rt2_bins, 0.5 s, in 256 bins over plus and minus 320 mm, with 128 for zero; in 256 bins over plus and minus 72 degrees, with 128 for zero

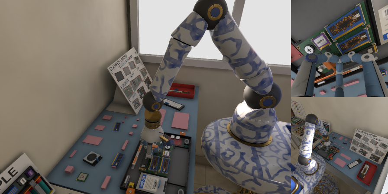R 423 106 814, 0 0 -100, 87 50 0, 5, tips 0 -10 131, 10 6 131, -9 5 131. Base. Camera 303 649 1401, 23 -84 -50, -97 -26 0

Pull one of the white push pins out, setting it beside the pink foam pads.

0 128 128 133 128 128 128 234 128 127 128 128 128 128 128 128 129 128 128 128
